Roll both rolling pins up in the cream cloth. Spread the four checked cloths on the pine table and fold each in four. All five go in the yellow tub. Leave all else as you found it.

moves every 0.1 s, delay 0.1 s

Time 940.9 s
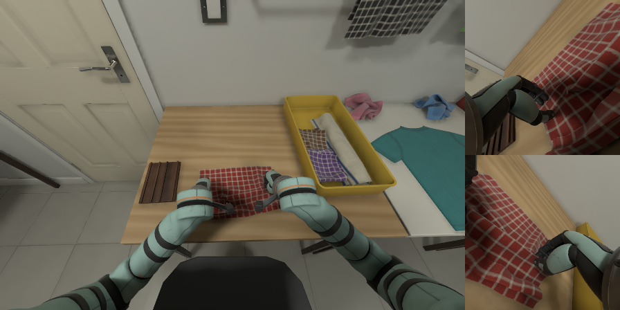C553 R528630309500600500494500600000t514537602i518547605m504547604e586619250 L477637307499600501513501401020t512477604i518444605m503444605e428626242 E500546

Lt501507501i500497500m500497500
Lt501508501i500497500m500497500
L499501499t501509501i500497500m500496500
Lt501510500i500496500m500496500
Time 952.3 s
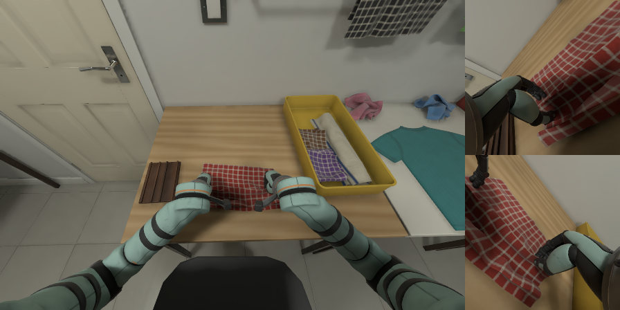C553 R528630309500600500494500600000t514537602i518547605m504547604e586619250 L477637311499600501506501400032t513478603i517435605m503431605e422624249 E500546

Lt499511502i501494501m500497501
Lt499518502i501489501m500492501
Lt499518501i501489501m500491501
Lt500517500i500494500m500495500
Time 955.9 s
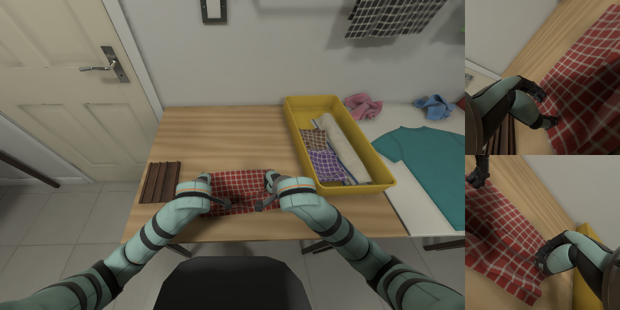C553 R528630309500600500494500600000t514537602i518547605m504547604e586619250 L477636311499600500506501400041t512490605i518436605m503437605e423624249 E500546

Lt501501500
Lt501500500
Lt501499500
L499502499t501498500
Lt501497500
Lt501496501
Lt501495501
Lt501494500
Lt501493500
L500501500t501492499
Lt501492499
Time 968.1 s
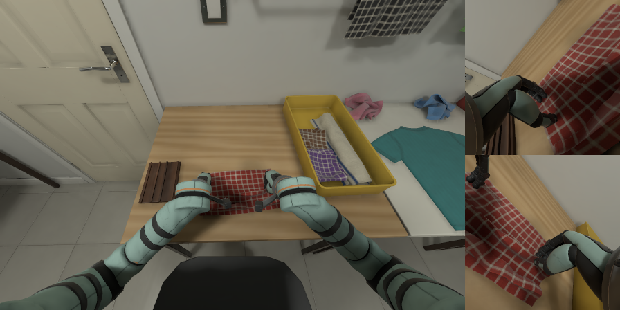C553 R528630309500600500494500600000t514537602i518547605m504547604e586619250 L477636312499600500506501400036t513485605i518437605m503437605e423624249 E500546

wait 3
L500501499
hold
Lt500502501
L500502499
hold
hold
L499502499
L499501499
hold
L500502499
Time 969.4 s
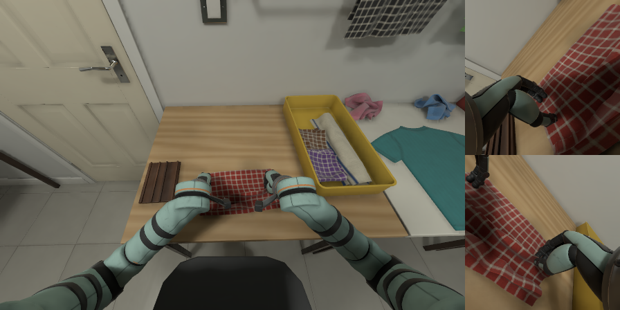C553 R528630309500600500494500600000t514537602i518547605m504547604e585619250 L477636311499600500506500400035t513484605i518437605m503437605e423624249 E500546

hold
hold
hold
hold
Lt501501500
hold
hold
hold
Lt501501500
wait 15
L499502499
hold
hold
hold
hold
hold
L500501499
hold
hold
L500502499
hold
hold
L499501499
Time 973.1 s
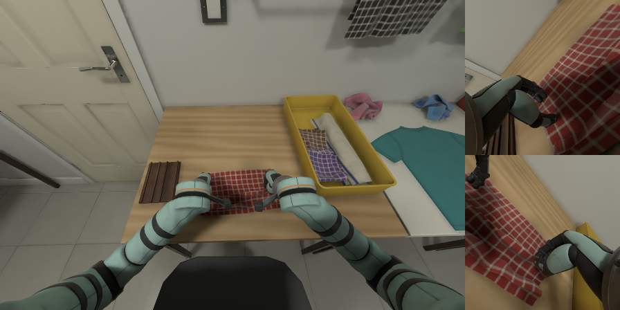C553 R528630309500600500494500600000t514537602i518547605m504547604e586619250 L477636312499600500506500400035t513485604i518437605m503437605e423624249 E500546

hold
L500502499
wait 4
L499501499
hold
hold
L500502499
hold
hold
Lt501500501
L499501499
hold
L500502499t501500500
hold
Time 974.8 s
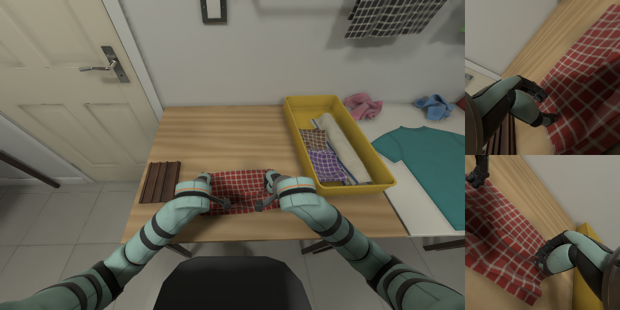C553 R528630310500600500494500600000t514537602i518547605m504547604e586619250 L477636312499600500506500400035t513484605i518437605m503437605e423624249 E500546

hold
L499501499
hold
hold
L500502499
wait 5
L500501499
Lt501501500
L499502499
hold
hold
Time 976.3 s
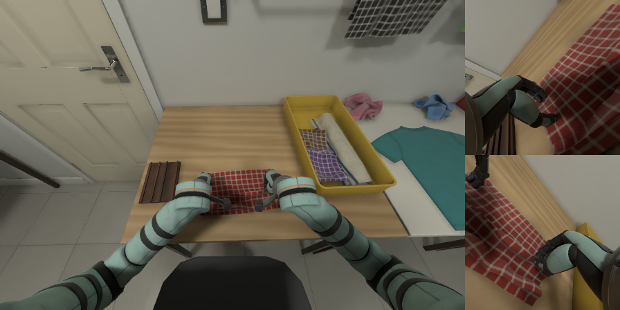C553 R528630309500600500494500600000t514537602i518547605m504547604e586619250 L477636311499600500506500400035t513484604i518437605m503437605e423624249 E500546

L500501499
hold
L500502499
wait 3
L499501499
hold
hold
L500502499
hold
L500501499
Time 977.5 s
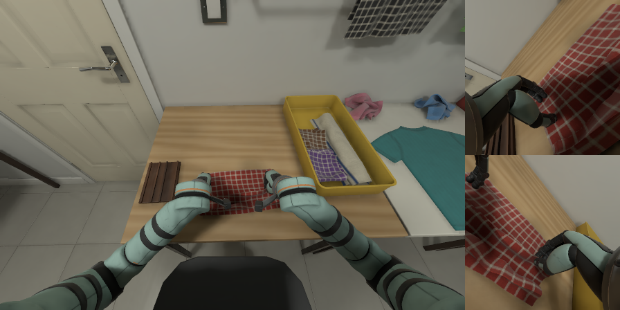C553 R528630310500600500494500600000t514537602i518547605m504547604e586619250 L477637312499600500506500400035t513484604i518437605m503437605e423624249 E500546

hold
Lt501500501
hold
hold
hold
Lt501501500
hold
hold
hold
hold
hold
hold
hold
hold
Lt501501500
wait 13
L499502499
hold
L500501499
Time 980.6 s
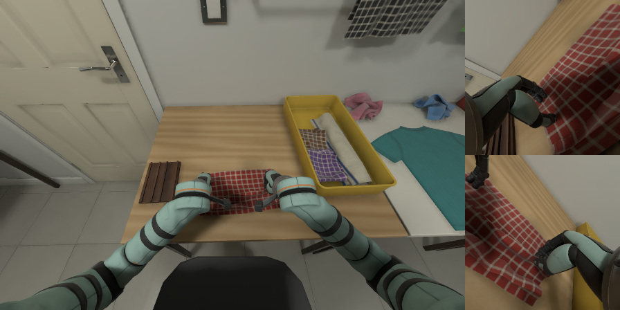C553 R528630309500600500494500600000t514537602i518547605m504547604e586619250 L477637311499600500506500400035t513484604i518437605m503437605e423624249 E500546

Lt501501501
hold
hold
L500502499
hold
hold
L499501499t502502500
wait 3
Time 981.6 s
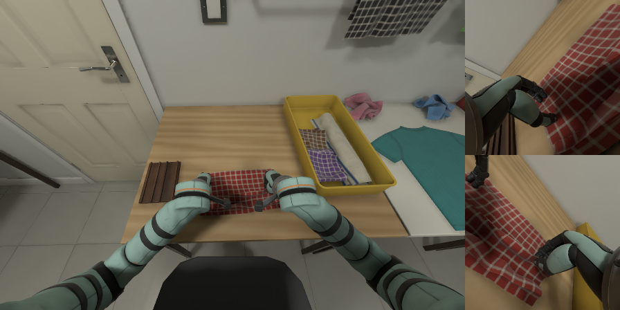C553 R528630309500600500494500600000t514537602i518547605m504547604e586619250 L477636311499600500506500400035t513484605i518437605m503437605e424624249 E500546

L500501499
hold
hold
hold
hold
hold
Lt501501500
hold
hold
hold
L500502499
L500501499
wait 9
L500502499t501500501
hold
L500501499
hold
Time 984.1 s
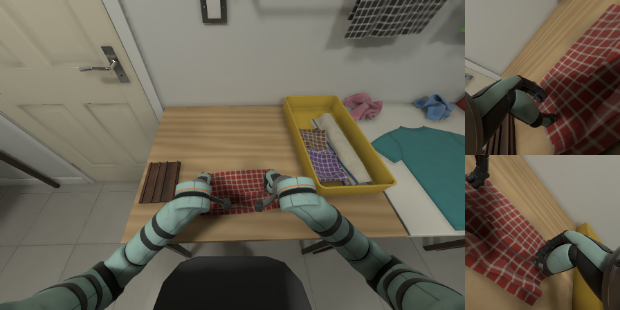C553 R528630310500600500494500600000t514537602i518547605m504547604e586619250 L477637312499600500506500400035t512484604i518437605m503437605e424624249 E500546

hold
hold
L499501499
hold
Lt501501500
L500501499
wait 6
L500502499
hold
L500501499
hold
Lt501502500
hold
hold
hold
Lt502501500
hold
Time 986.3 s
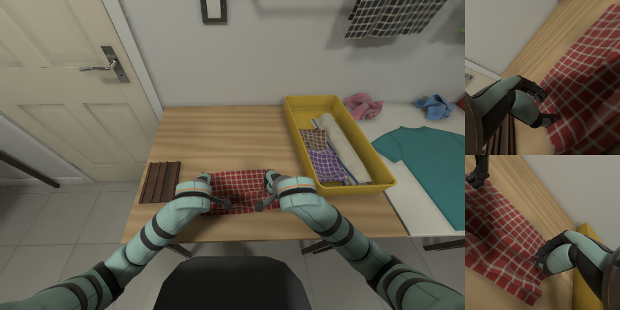C553 R528630309500600500494500600000t514537602i518547605m504547604e586619250 L477637311499600500506501400035t513484604i518437605m503437605e424624249 E500546

L499501499
hold
L500501499
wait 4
Lt501501501
hold
hold
L500502499
hold
L500501499
Lt502501501
hold
hold
Lt502501500
hold
L499501499
hold
hold
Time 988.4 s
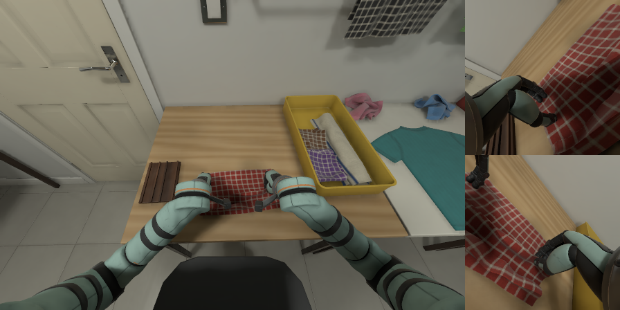C553 R528630309500600500494500600000t514537602i518547605m504547604e586619250 L477636311499600500506500400035t513484605i518437605m503437605e424624249 E500546

L500501499
Lt501502500
hold
hold
L500501499
hold
hold
L500502499
hold
L500501499
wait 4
L500502499
hold
L500501499
hold
Lt502501501
hold
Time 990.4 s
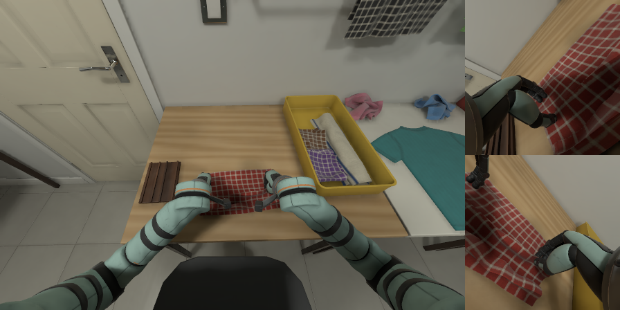C553 R528630309500600500494500600000t514537602i518547605m504547604e586619250 L477636311499600500506500400035t513484605i518437605m503437605e424624249 E500546

hold
hold
L500502499
hold
hold
L500501499
Lt502502500
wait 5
L500502499
hold
L500501499
hold
hold
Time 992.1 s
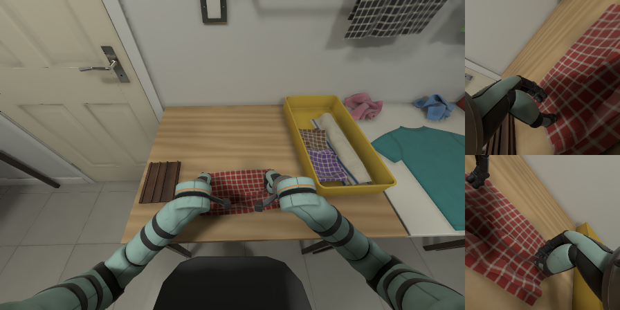C553 R528630309500600500494500600000t514537602i518547605m504547604e586619250 L477636311499600500506500400035t513484604i518437605m503437605e424624248 E500546

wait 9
L500502499
hold
L500501499t503501500
hold
hold
hold
hold
L500501499
hold
hold
hold
L500502499
hold
L500501499t502500501
hold
hold
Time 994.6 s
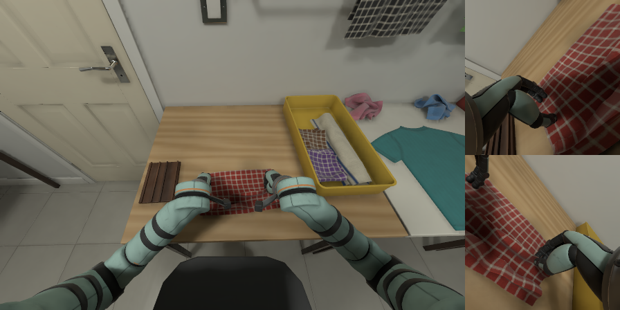C553 R528630309500600500494500600000t514537602i518547605m504547604e586619250 L477636312499600500506500400035t513484604i518437605m503437605e424624248 E500546

hold
hold
hold
L500501499
hold
hold
hold
Lt502501500
hold
hold
hold
Lt502502501
hold
L500502499
L500502499
L500501499
hold
hold
Lt501502500
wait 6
L500502499
hold
L500501499
hold
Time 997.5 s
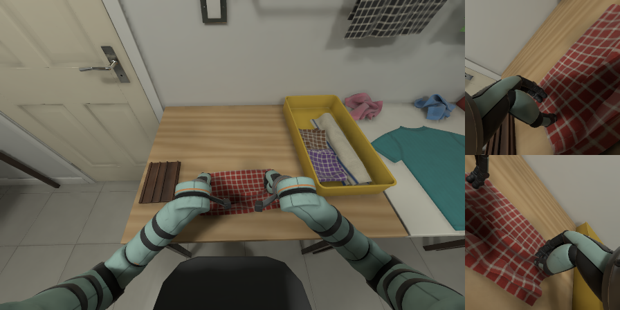C553 R528630309500600500494500600000t514537602i518547605m504547604e586619250 L477636311499600500506500400035t513484605i518437605m503437605e424624248 E500546

Lt501503500
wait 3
Lt502502500
hold
L500502499
hold
L500501499
hold
Lt502502501
hold
Lt502501501
L500502499
hold
hold
L500501499
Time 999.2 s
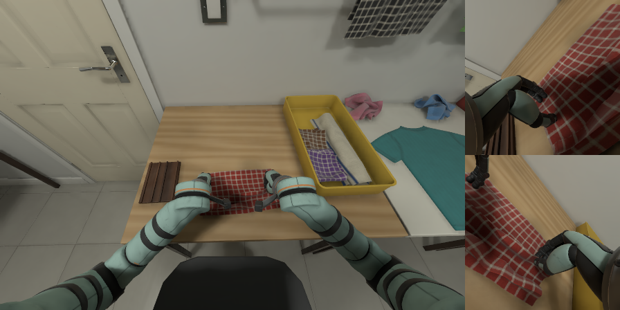C553 R528630310500600500494500600000t514537602i518547605m504547604e586619250 L477637312499600500506500400035t513484604i518437605m503437605e424624248 E500546

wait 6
L500502499
hold
L500501499
hold
hold
hold
hold
L500502499
hold
L500501499
hold
Lt501502501
hold
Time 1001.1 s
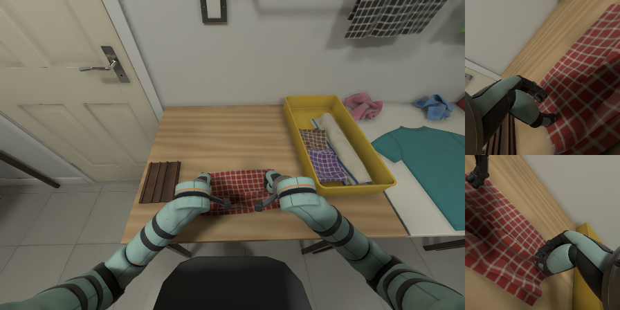C553 R528630309500600500494500600000t514537602i518547605m504547604e586619250 L477636311499600500506500400035t513484605i518437605m503437605e424624248 E500546

hold
L500502499
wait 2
L500501499
L500500499
L500499499
L500498499t501502500
L500496499
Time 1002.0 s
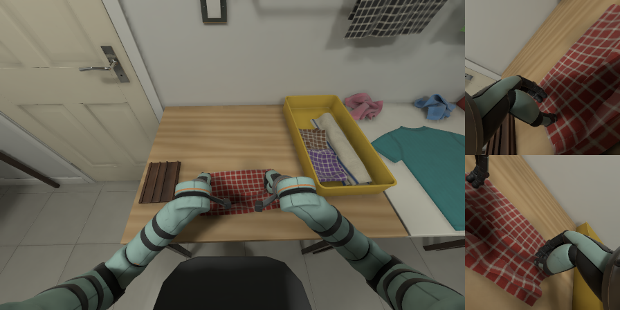C553 R528630309500600500494500600000t514537602i518547605m504547604e586619250 L477636311499600500506500400035t513484605i518437605m503437605e424624248 E500546

L500495499
L500493499t500500499
L500492499t499499500
L499492499
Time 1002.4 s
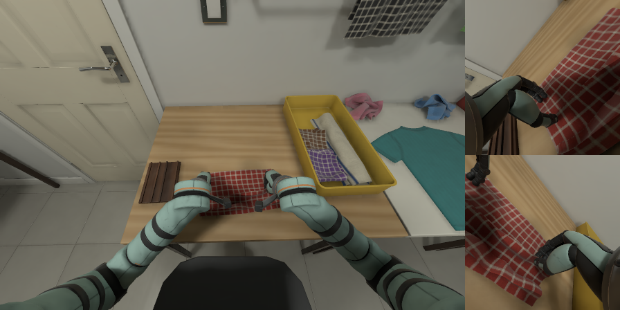C553 R528630309500600500494500600000t514537602i518547605m504547604e586619250 L477634311499600501506501400036t513485605i518437605m503437605e425625248 E500546

L499493499
L500495499t500499500
hold
hold
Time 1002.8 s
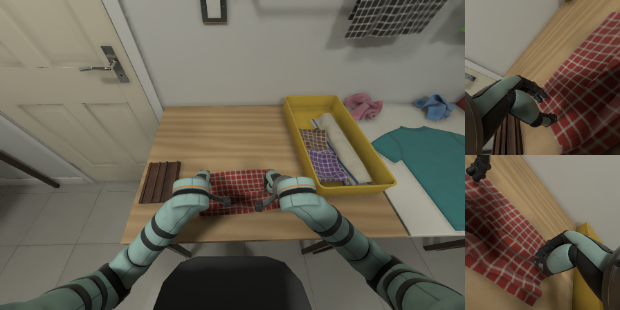C553 R528630309500600500494500600000t514537602i518547605m504547604e586619250 L477632311499600501506501400035t513485605i518437605m503437605e427625248 E500546

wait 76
Lt500499500i500501500
L500499498496499499500t500495500i500506500m500505500e503499505
L500500498491498499500t500503500i500498500m500498500e509499507
L500500498490498499500t500508500i500492500m500493500
L500500497490498499500
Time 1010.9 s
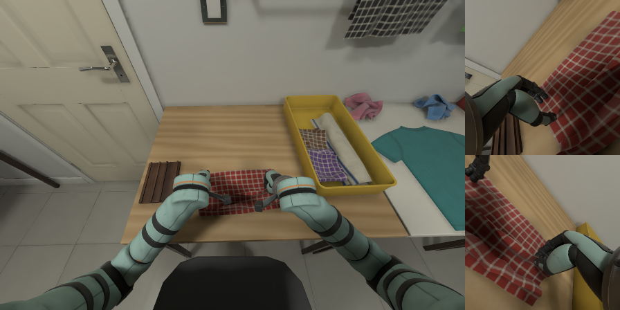C553 R528630309500600500494500600000t514537602i518547605m504547604e586619250 L477632311500600494508494400030t513482605i518440606m503439605e429625249 E500546

L500502498
L500504499
L499504499m500499500e492499504
L499504499e490498506
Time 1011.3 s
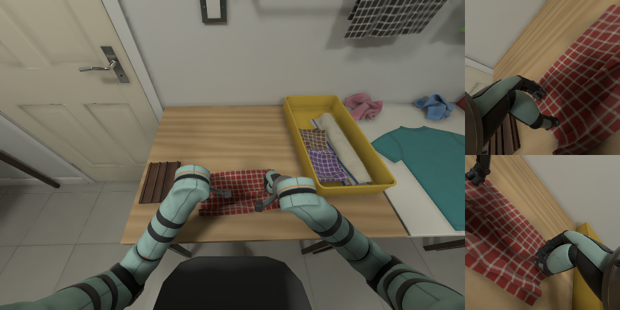C553 R527630309500600500494500600000t514537602i518547605m504547604e585619250 L477634310501599485510485402047t513491605i518431606m503431605e434625248 E500546

L500502499e493498504
L500500499500500500500e498499502
Le500499502
hold
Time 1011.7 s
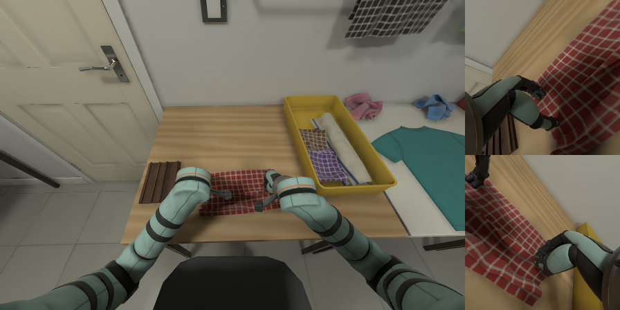C553 R528630309500600500494500600000t514537602i518547605m504547604e586619250 L477635310501599485510485402048t513491605i518430605m503430605e431625249 E500546

hold
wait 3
L500500501i499500500
L499500503
L499501505
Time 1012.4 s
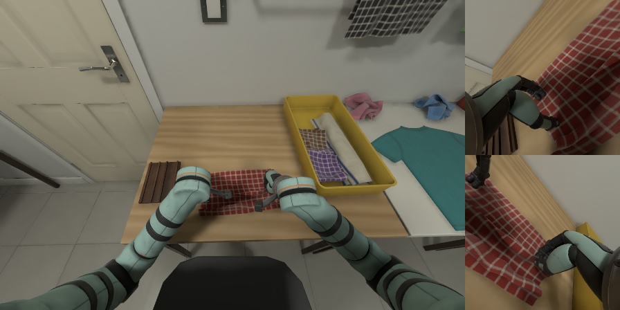C553 R528630309500600500494500600000t514537602i518547605m504547604e585619250 L477635310501599485510485402048t513491605i518431605m503430605e431625250 E500546

L499501507
L499501508i500497500
L499501508
L499501509i501496500
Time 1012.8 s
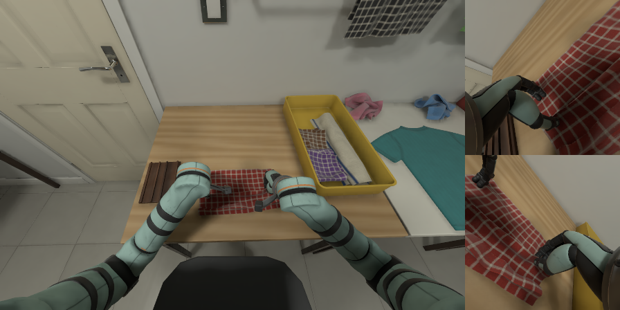C553 R528630309500600500494500600000t514537602i518547605m504547604e585619250 L477636314501599485510485402047t513491605i517433605m503431605e430624253 E500546

L498501509i501495500m500498501
L498502509
L499502509
L499502509i500495500m500497501
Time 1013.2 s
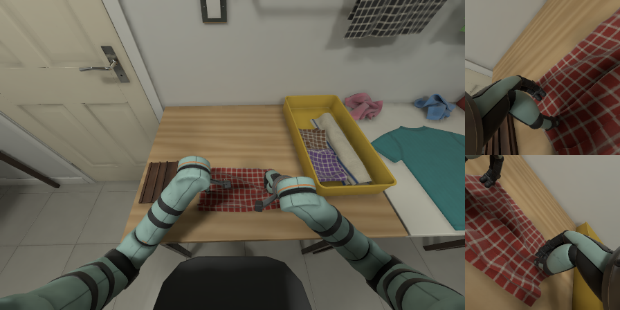C553 R528630310500600500494500600000t514537602i518547605m504547604e585619250 L477636318501599486510486402047t513491605i518432605m503432605e430623256 E500546

L498502509
L498502508m500496501
L499501505i501495500
L499501502m500495501
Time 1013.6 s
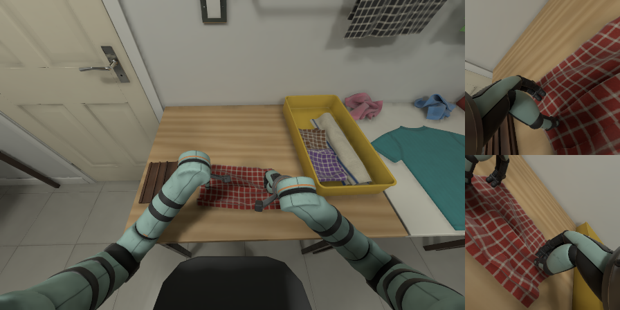C553 R528630310500600500494500600000t514537602i518547605m504547604e585619250 L476636322501599486510486402047t513491605i518431605m503432605e430622259 E500546

hold
hold
R499498501 L499498496502501501500t500498500i500502501m500500501
R499498503500501500500 L500495493505502501500t500495499i499504500m500502500
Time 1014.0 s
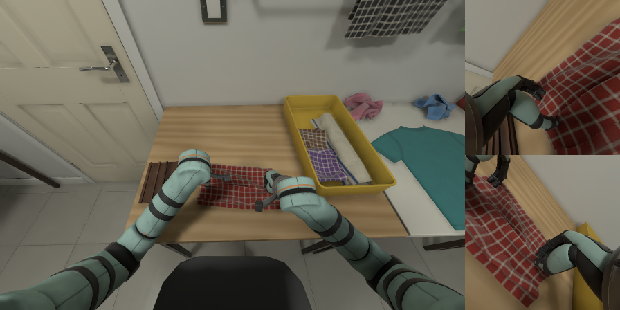C553 R527630310500600500494500600000t514537602i518547605m504547604e585619250 L476635322501599486510486401050t513491605i518428605m503430605e430621259 E500546

R499498504 L500495489507503500500t501482497i499514499m500508498
R499497504 L500497486508503500500t502470492i499521496m500512497
R499497503500501500500 L501498486508503500500t503468490i499523495m500514497
R499498503 L501499489506503500500t499509502i500496501m500500501
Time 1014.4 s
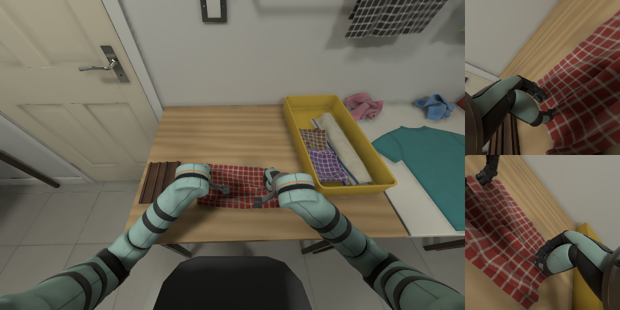C553 R527630311500600500495500600000t514537602i518547605m504547604e585619251 L477634317500600497505497400016t514470601i517445603m503439604e425622255 E500546

Lt498521505i501487503m500494502
L500499498501500500500
Lt499513502
Lt500505501i500498500m500499500
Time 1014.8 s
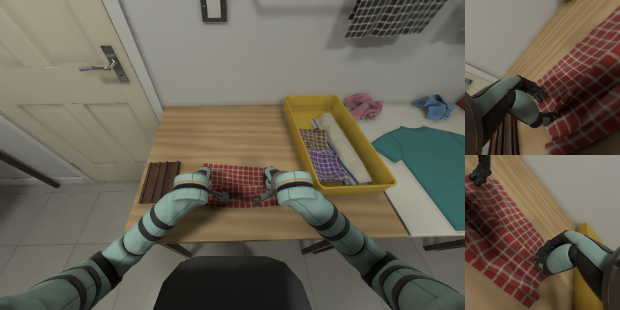C553 R527630312500600500495500600000t514537602i518547605m504547604e584619252 L477634316500600502504502400035t512483604i518436605m503436605e422622253 E500546

Lt500501500
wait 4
L500499499
L500500499
L500501499
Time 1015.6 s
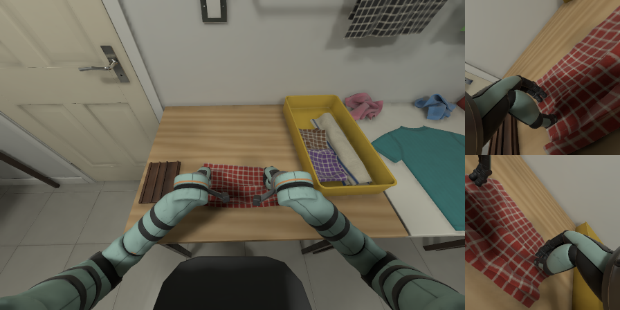C553 R527630312500600500495500600000t514537602i518547605m504547604e584619252 L477634316500600502504502400038t512486604i518435605m503435605e422622253 E500546

L500502499t500501500i500499500m500499500
L500502500t500502500i500498500m500498500
L500501501i500499500m500499500
L500501501t500504500i500497500m500497500
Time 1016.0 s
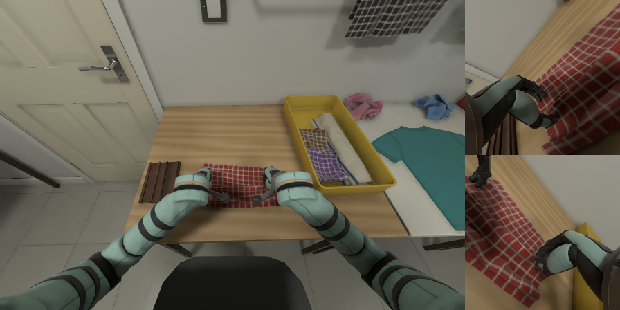C553 R527630312500600500495500600000t514537602i518547605m504547604e584619252 L477636316500600502504502400039t512486604i518435605m503435605e421622253 E500546

L500502501t500501500i500499500m500499500
L500501502t500505500i500495500m500495500
L500501502t501501500i500499500m500499500
L499501502t501506500i500495500m500495500
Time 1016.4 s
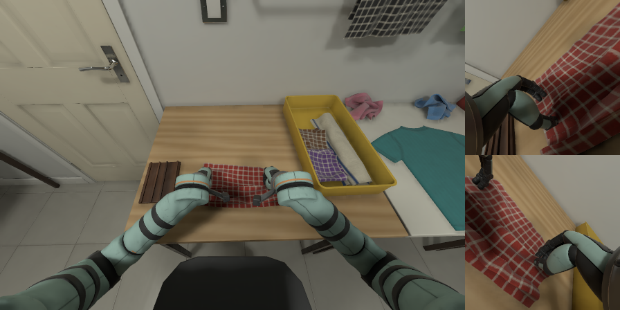C553 R527630312500600500495500600000t514537602i518547605m504547604e584619252 L477637317500600502504502400045t512490604i518432605m503432605e421622254 E500546

L499501501t501502500i500499500m500499500
L500501501t501507500i500494500m500494500
L500501502t501503500i500499500m500498500
L500501502t501508500i500495500m500492500
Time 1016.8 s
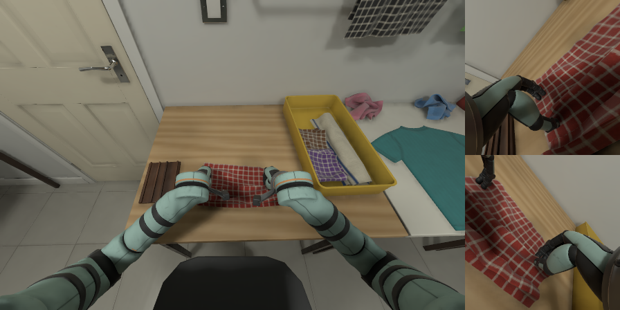C553 R527630312500600500495500600000t514537602i518547605m504547604e584619252 L477637318500600501504501400052t512493604i518429605m503429605e421621255 E500546

L500501501t501504500i499500500m500496500
L500501501t501509500i500494500m500490500
L500501501t501505500i500499500m500495500
L500500502t501510500i500494500m500491500
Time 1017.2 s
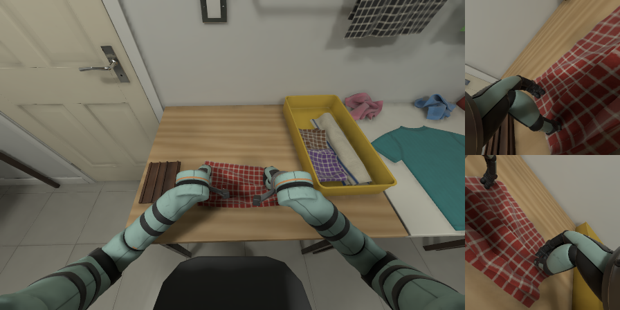C553 R527630312500600500495500600000t514537602i518547605m504547604e584619252 L477637319500600501504501400062t513499604i518425606m503423605e421621256 E500546

L500500502t501505500i500497500m500494500
L500501501t501507499i500494500m500492500
L499501501t501505499i500495500m500493500
L499501501t501505498i500495500m501493500
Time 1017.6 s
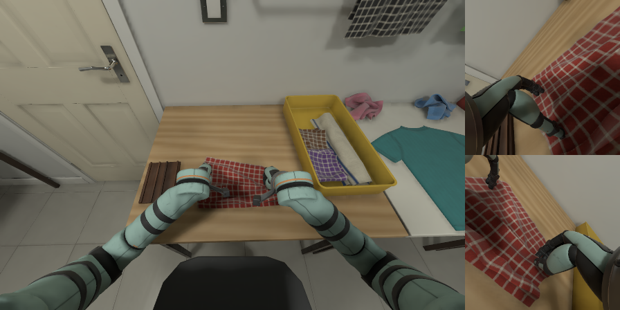C553 R527630312500600500495500600000t514537602i518547605m504547604e584619252 L477637320500600502504502400078t513508604i518419606m503415605e421621256 E500546

L500501502
Lt500501499m500498500
hold
Lt499499500m500501500
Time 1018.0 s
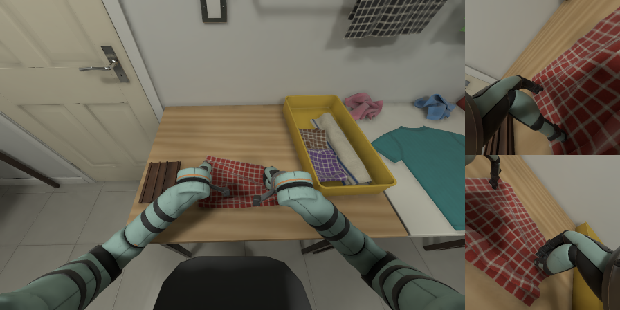C553 R527630312500600500495500600000t514537602i518547605m504547604e584619252 L477637321500600502504502400081t514511602i518414605m504409605e421621257 E500546

Lt499498501m500502500
Lt499497501m500503500
Lt500495501i500501500m500504500
L499498499500501500500t500494501m499505500
L500496498t500493503i500499500m499503501
L500496497501501500500t500493502i500501500m500502501
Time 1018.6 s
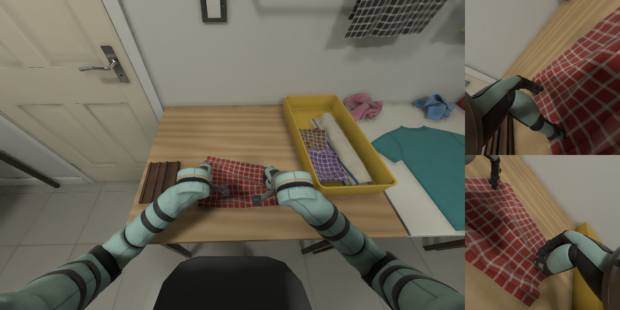C553 R527630312500600500495500600000t514537602i518547605m504547604e584619252 L477637321500600502503502400081t513508603i518415606m504413605e420621257 E500546

L500497496t500490502i500504501m500503501
L500498495t500484501i500510502m500506500
L500498495t501475499i499515502m500509500
L500498495t502467495i499521501m500511500
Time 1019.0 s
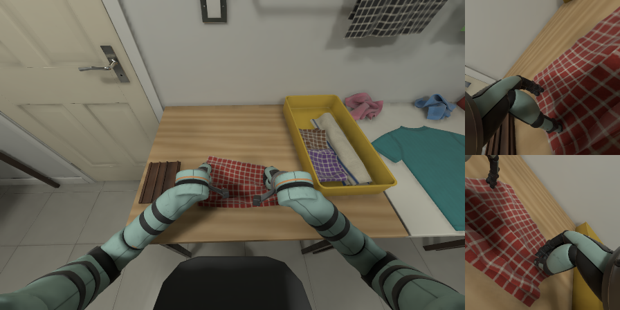C553 R527629312500600500495500600000t514537602i518547605m504547604e584619252 L477636320500600503502503400067t513497606i518419606m503417606e420621256 E500546

L500498495t502474494i500518498m500510499
L500500497t499512500i501499498m500506500
L500501498t498527502i501487498m500497500
L499501499t498530502i500482499m500492500
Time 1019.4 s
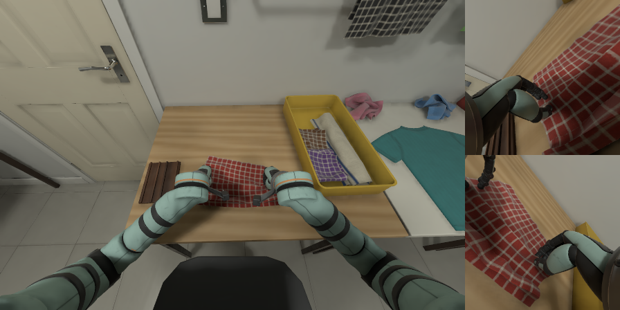C553 R527630312500600500495500600000t514537602i518547605m504547604e584619252 L477636318500600503502503400024t514470602i517439606m503428605e420621255 E500546

Lt499519500m500493500
Lt500514499
L500499499t500510499
hold
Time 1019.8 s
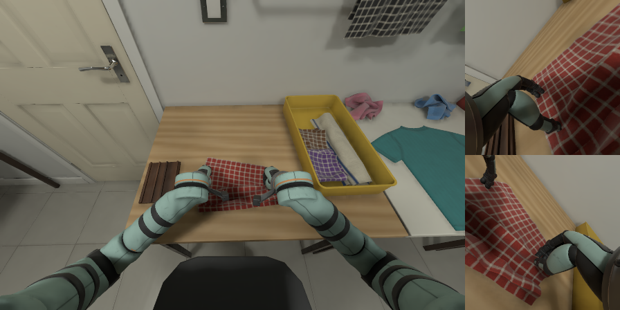C553 R527630312500600500495500600000t514537602i518547605m504547604e584619252 L477636318500600503502503400065t512499605i517421605m503421605e420621255 E500546

hold
Lt500498500
Lt500496500
L500498499t500496501i500501500m500501500
L500494499500501500500t500495501i500504500m500502500
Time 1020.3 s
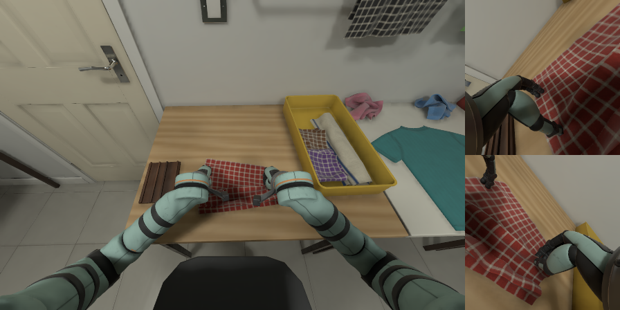C553 R527629312500600500495500600000t514537602i518547605m504547604e584619252 L477636318500600503502503400069t513502604i517421605m503421605e420621255 E500546

L500491497500502500500t500491501i500507501m500504500
L500493493t501486501i500510501m500505500
L500496489t500501500i500501500m500501500
L500498487t500502500i500499500m500501500
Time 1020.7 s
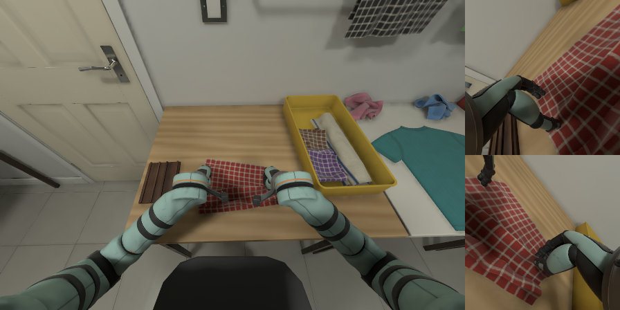C553 R527630312500600500495500600000t514537602i518547605m504547604e584619252 L477634316500600503500503400052t513492605i517429606m503425605e421622254 E500546

L500499487t500505499i500496499m500499500
L500501491t500501499
L500503497
L500503499
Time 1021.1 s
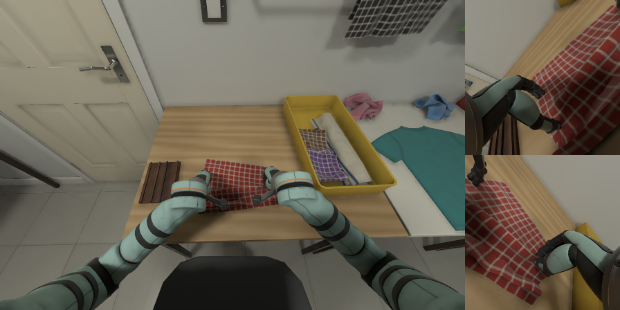C553 R527630312500600500495500600000t514537602i518547605m504547604e584619252 L477635312500600503500503400058t513496605i517426605m503425605e420623250 E500546

L499502499
L499501499
hold
hold
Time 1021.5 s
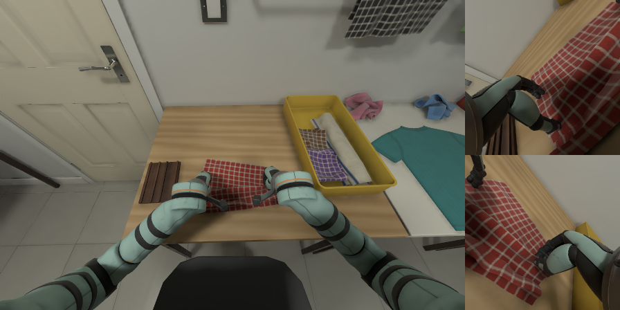C553 R527630312500600500495500600000t514537602i518547605m504547604e584619252 L477636312500600503500503400059t513496604i517425605m503425605e420623250 E500546

hold
L500500500
L500502500499500500500t500498500i500502500m500502500
L500502500t500496500i500503500m500501500
L500502499t500497500m500502500
Lt500495500i500503500
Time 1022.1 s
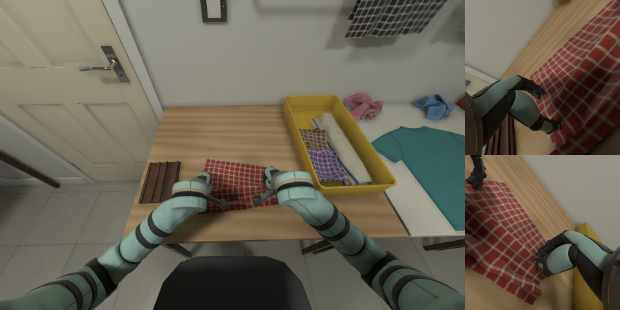C553 R527630312500600500495500600000t514537602i518547605m504547604e584619252 L477637312500600502500502400058t513497604i517427605m503426605e420623250 E500546

L500501500t501484500i500509500m500505500
Lt501474497i500515499m500509499
Lt502471496i500517498m500511499
Lt502477495i500514497m500510498
